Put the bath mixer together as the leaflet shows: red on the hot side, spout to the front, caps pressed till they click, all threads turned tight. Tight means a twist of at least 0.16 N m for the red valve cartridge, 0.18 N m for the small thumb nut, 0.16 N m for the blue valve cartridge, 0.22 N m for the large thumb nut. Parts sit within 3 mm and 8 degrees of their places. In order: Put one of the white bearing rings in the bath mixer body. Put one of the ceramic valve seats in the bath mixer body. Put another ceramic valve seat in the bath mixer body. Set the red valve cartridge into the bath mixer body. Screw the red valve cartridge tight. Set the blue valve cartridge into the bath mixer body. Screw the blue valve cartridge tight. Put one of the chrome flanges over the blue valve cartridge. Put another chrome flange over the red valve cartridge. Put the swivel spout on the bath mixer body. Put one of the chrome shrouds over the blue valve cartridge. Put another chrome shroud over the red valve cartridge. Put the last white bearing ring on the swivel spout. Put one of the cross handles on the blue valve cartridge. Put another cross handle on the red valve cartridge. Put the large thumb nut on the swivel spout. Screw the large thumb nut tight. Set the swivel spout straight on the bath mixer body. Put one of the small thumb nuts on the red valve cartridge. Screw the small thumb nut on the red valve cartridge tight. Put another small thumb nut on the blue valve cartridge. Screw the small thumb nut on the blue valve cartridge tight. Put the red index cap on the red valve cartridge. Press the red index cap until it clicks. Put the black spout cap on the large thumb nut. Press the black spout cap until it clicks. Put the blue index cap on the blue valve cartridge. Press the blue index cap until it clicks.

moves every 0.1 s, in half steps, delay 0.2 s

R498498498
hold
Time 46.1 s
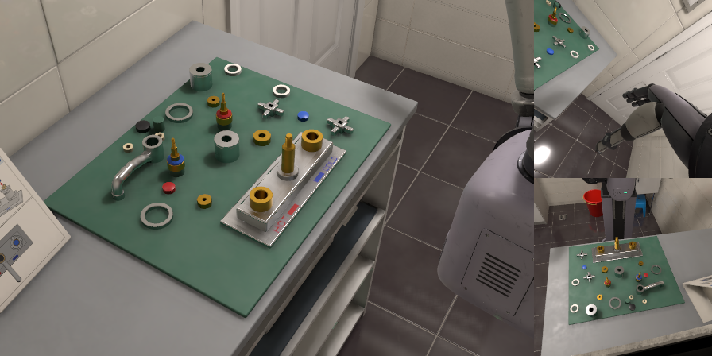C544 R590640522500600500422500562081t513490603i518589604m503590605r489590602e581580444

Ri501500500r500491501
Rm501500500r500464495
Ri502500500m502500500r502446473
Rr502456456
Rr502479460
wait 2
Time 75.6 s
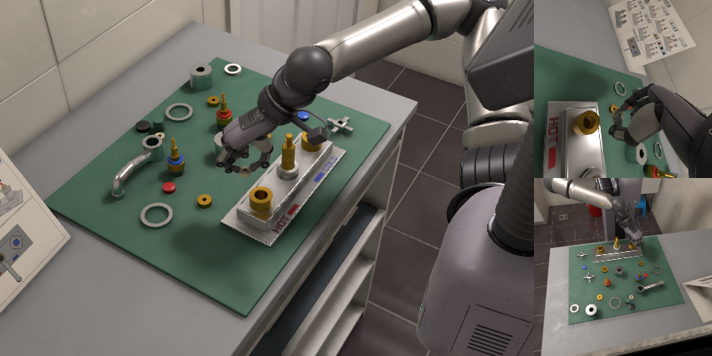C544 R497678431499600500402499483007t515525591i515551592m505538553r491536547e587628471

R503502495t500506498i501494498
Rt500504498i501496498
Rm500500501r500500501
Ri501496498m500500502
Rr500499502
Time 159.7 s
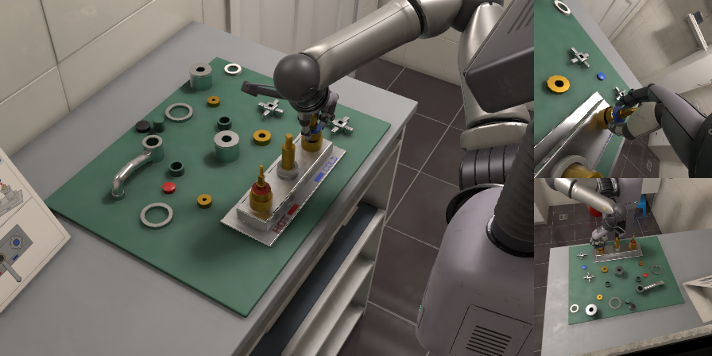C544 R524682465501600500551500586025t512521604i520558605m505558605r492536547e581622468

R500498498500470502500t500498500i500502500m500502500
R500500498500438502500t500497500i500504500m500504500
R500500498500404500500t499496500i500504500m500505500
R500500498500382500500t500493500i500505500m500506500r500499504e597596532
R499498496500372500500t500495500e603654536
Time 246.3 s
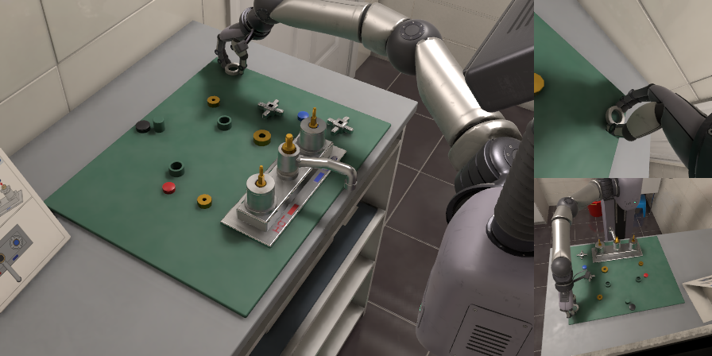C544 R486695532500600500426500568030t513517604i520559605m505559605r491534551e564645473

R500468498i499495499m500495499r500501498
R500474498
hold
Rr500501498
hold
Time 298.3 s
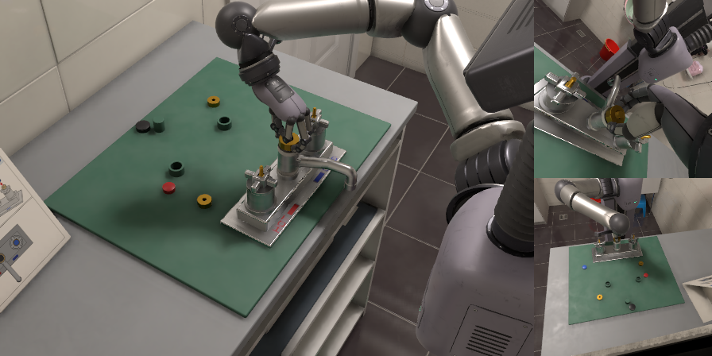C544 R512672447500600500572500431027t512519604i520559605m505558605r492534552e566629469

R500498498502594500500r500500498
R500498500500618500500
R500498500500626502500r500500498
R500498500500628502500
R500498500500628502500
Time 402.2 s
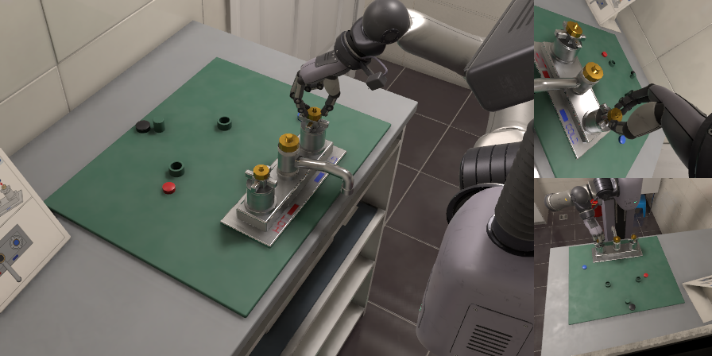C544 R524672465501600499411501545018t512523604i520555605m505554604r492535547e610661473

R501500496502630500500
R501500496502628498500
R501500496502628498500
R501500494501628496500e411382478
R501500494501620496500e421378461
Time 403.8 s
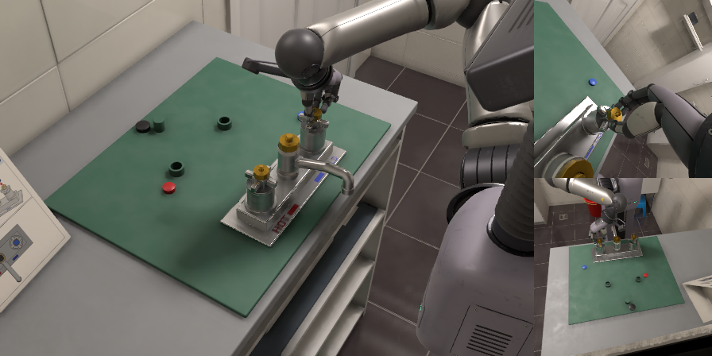C544 R525672464500600500552500585020t513522604i520555606m505554605r491536547e583619467

R500500498500438500500t500496500i500504500m500504500
R500498500500404500500t500495500i500506500m500507500r500499503e569562530
R500498500500380500500r500499505e584614546
R498498498500372502500r500498505e583660550
R498500498502372500500r500499505
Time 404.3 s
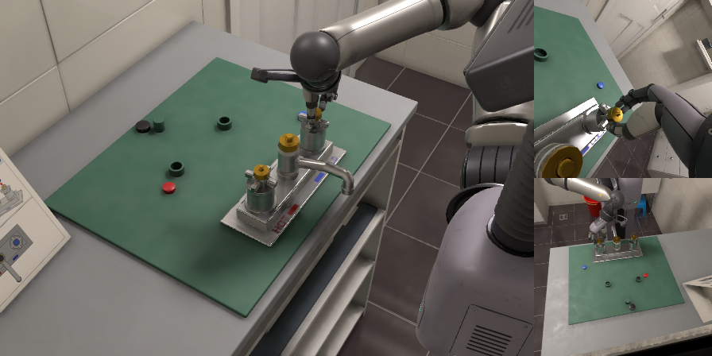C544 R525672464500600499514501599031t513517604i520561606m506560605r492535549e593627470

R500500500502372500500r500500503
R502498502502372500500m500501501e569636495
R500498502502372500500
R500500502502372500500r500500501
R498500502502372500500
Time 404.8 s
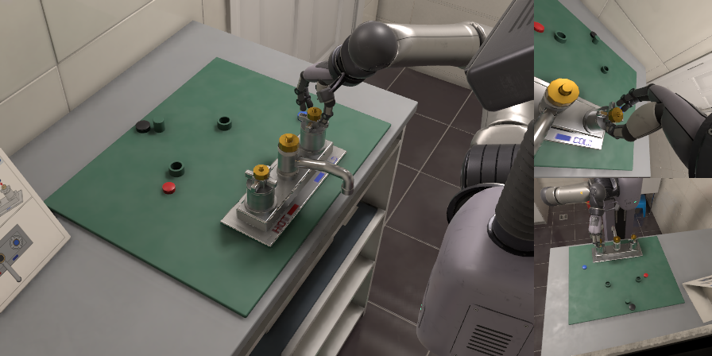C544 R524672464500600499427501568035t513516604i520563606m506563605r492534555e608658473

R498498500500370500500
R498498500500370502500
R498498500500370502500
R497498497500370502500
R497498497500370500500
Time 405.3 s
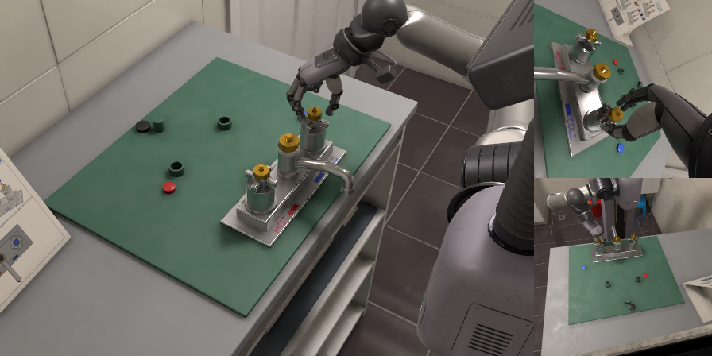C544 R524672465501600500402501478035t513516604i520563606m506563606r492534556e610663472

R497498497500370500500
R498498498500372502500e430410511
R499498496500372502500
R497498495500370502500
R497498495500372500500
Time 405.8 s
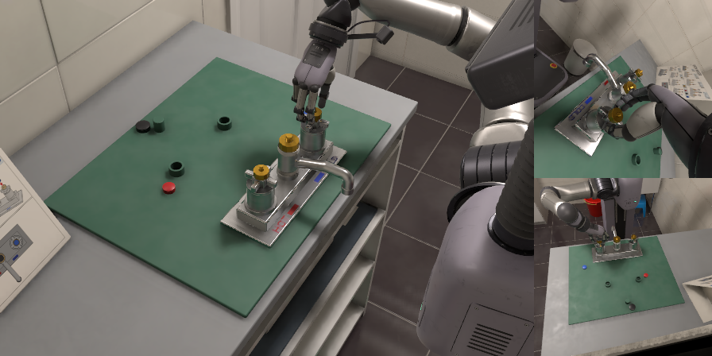C544 R524672465501600500462500407035t513516604i520563606m506563606r492534556e598645475

R499500496500378500500
R499500496500394500500
R501498496500428500500
R500498498500464500500
hold
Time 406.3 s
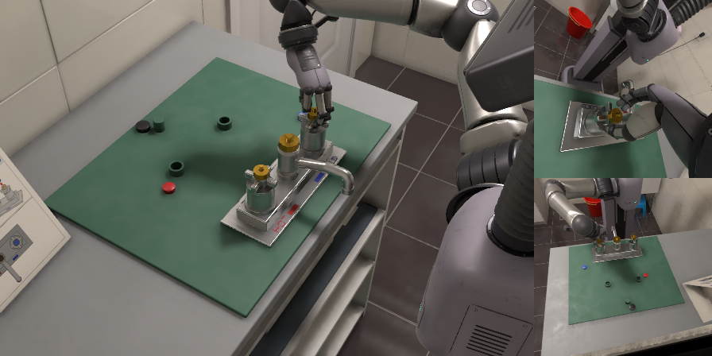C544 R524672464500600500552500415035t513516604i520563606m506563606r492534556e581633473

hold
hold
Rt500504500i500495500m500495500
R500498498500502500500t500510500i500494500m500494500
R500498498500504500500i500494500m500494500
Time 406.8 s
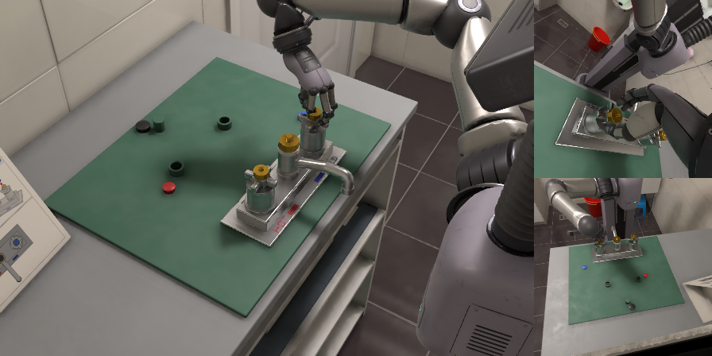C544 R524672464500600500556500417031t513517604i520561606m506561606r492534556e580633473

Rt500504500i500494500m500494500
R501500496500504500500t500500499i500498499m500498499
Rt500507498i499496499m500497498r500500499
R500500498500504500500t501515496i499494498m499494497r500500497
R498498498500506500500t502520494i499492498m499493497
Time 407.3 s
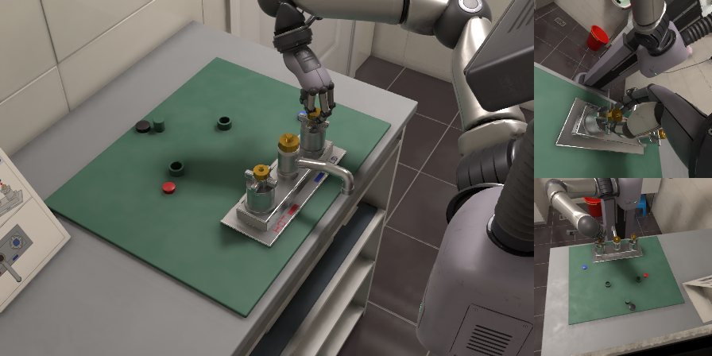C544 R524672464500600500554500416021t513522604i520556605m506555605r492534556e581633473

R498498498500514500500
R501498496500528500500t502519494i499491497m500492497r500500498
R501498496502562500500r500500498
R500498498502594500500r500500498
R500498498500618500500t503519494r500500498
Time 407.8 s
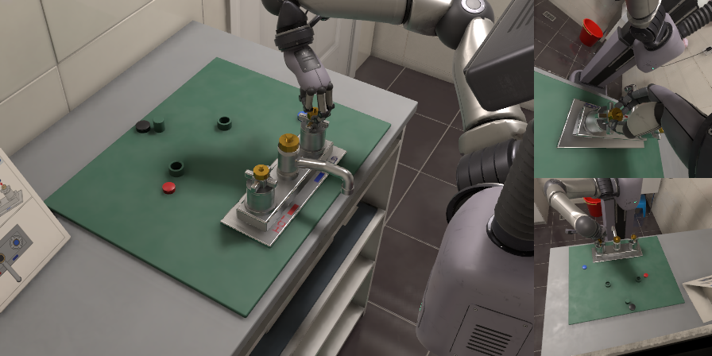C544 R524672465500600500533500406018t512524604i520555605m505554604r492534551e584634474

R500498500500626500500
R500498500500628502500r500500498
R500498498500628502500
R500498498498628502500
R500498498498628500500t503518494r500501499e558592487
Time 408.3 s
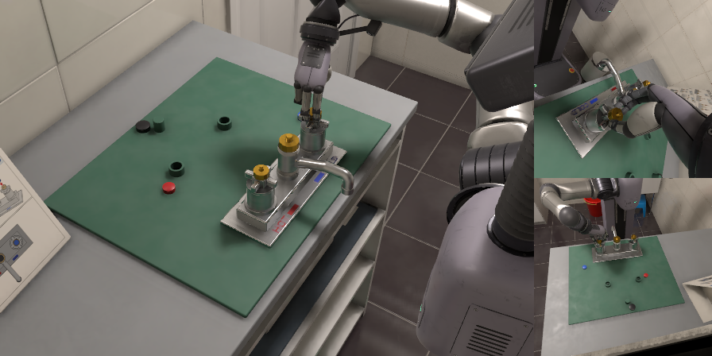C544 R524672465500600501443501418018t512524604i520555605m505554604r492534549e602649475

R500498498498628500500
R500498498500630500500
R500498498500630500500
R502498498500628502500r500501499
R502498498500628502500
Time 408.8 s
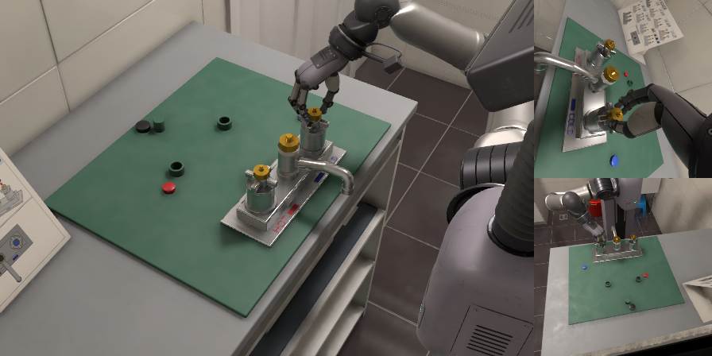C544 R524672465501600500401501490018t512524604i520555605m505554604r492535548e611664472

R500498498500628502500
R500498498500630500500
R500498498500630500500
R500498498500630500500
R500498498502628500500
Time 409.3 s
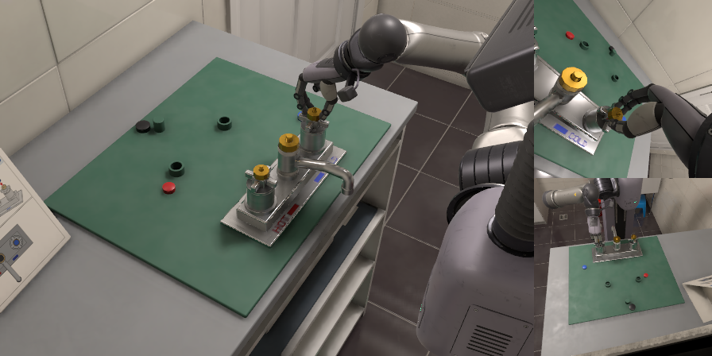C544 R525672465500600499442501582018t513524604i521555605m505554604r492536547e606654474

R501500496500628500500e410384490
R499500496502628500500e416376475
R501498496502622500500e425374458
R500498498502608500500t505514496i498491498m500492497e437388451
R500498498502572500500t507511497i498493499m500494498r500501499
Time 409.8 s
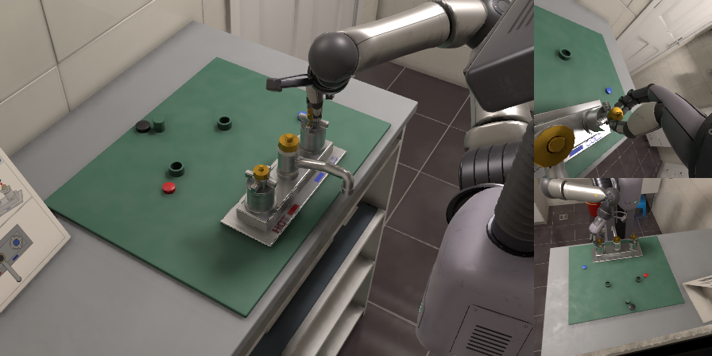C544 R524672464500600500531500595017t509525604i521555605m505554604r492536547e588629471

Rt508512497m500494498
R500498498500512500500t509515495i497492497m499493497
Rt510517495i497490497m499492497
Rt510518494m499492497
Rt508514496i498492498m500494498
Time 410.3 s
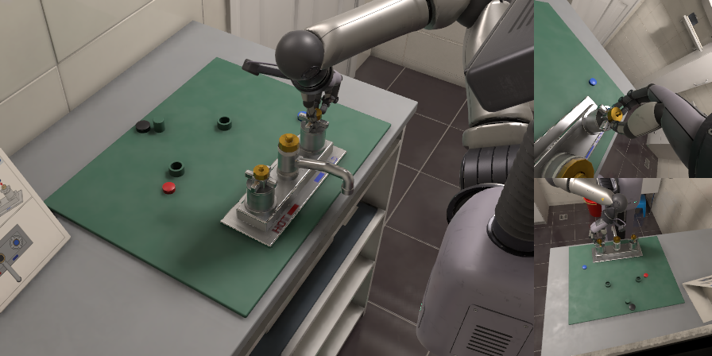C544 R525672464500600500552500585017t509525604i520555605m505553604r492537546e583620467

R500498500t503505499i500497499m500498499e503492495
R500498500500498500500t500499500i500501500m500501500e504488493
R498498500t500498500i500502500m500502500e504484491
R498498500500496500500t501497500i500504500m500504500e504488493
R498498498500488500500t501496500i500504500m500505500e511494496
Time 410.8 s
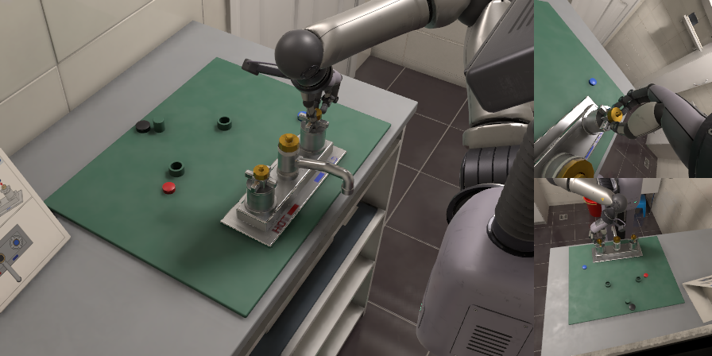C544 R524672464500600500551500586021t507523604i521557605m505555604r492537546e583618466

R500498498500472500500t503493500i500506500m500506500r500499504
R500500498500440500500t504494501m500505501e543528518
R500500498500410502500i499503500r500497506e567560532
R500498498500388502500t502499500r500498506e582600543
R498498498500382502500t501500500m500501500r500499504e580640547
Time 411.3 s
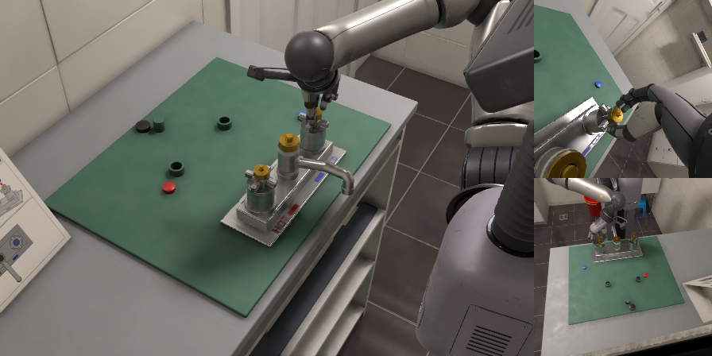C544 R524672465500600499524500597034t511515605i520563605m505562605r492535550e589621468

R498498498502388500500r500500503e567654538
R500500500502402500500
R502498500502434500500
R500498500502466500500
hold
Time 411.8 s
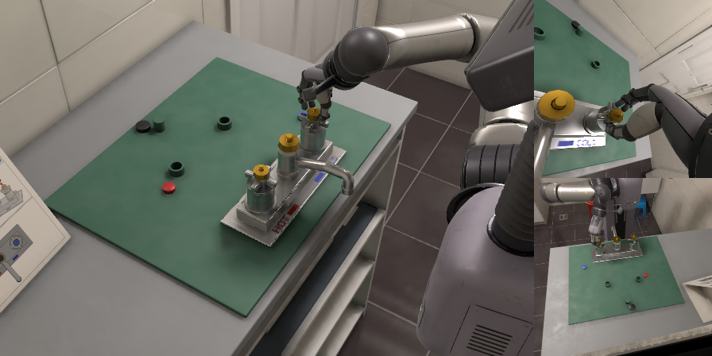C544 R524672465499600499447500585035t512515604i520563605m505563605r492534555e604649474

R498500498
hold
Rt500505500i500496500m500496500
Rt500512500i500488500m500488500
Rt500512500i500488500
Rt501508498i500496499m500496499r500500499
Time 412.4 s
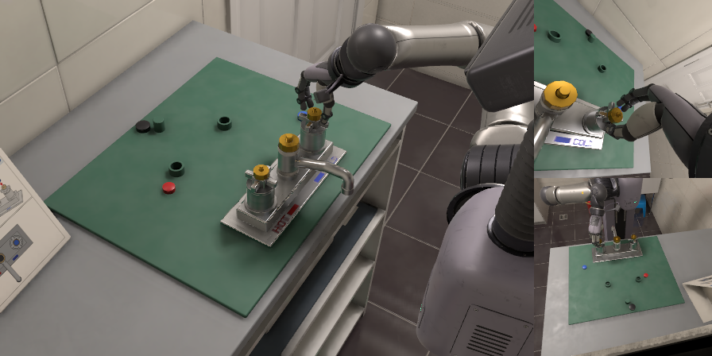C544 R524672465499600500445500584031t512517605i520561605m505561605r492534555e604650474

Rt502517494i499493497m500494496r500500498
Rt503528488i498488495m500489494
R500498498500502500500t503528488i498486495m499487494r500500497
Rt503528488i498485495m499487494
Rm499486494r500500498
